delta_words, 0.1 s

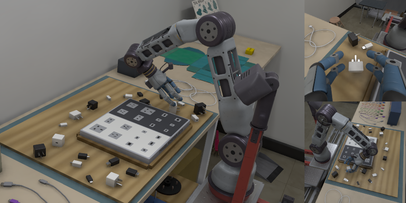R 180 704 1467, 75 67 3, 4 0 -100, 56, tips 18 -36 147, 18 36 146, -18 36 146, -18 -36 146. Base. Camera 789, 5 45 89, 99 -11 0

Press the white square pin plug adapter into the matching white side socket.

R down 1 close 1t500500500i500500500m500500500r500500500 B500500500
